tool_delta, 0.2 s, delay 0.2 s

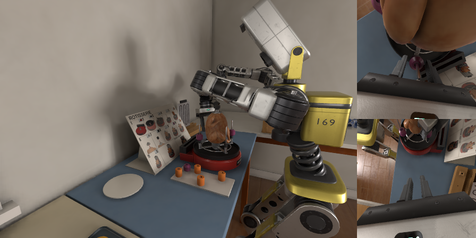R 279 145 1114, -8 87 -48, -99 0 16, 20. L 158 291 912, 7 98 -19, -94 0 -35, 47. Base. Camera 435, -1 24 97, 100 3 0

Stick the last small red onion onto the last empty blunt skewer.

L507504441498500508500 B500500500
